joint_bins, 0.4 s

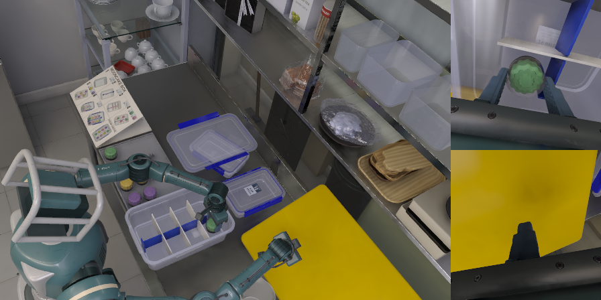R joints 82 27 -70 41 76 -55 16, 758 -275 152, 62 17 -76, 0 97 22, 0. L joints 85 -3 -88 46 84 -88 49, 570 -21 79, 0 -1 -100, 0 100 -1, 56. Torso joints 401. Base. Camera 55 -693 1508, 40 52 -76, 86 -49 11

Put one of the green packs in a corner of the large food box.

128 128 128 128 128 128 128 0 115 124 125 119 121 139 124 166 128 128 128 128
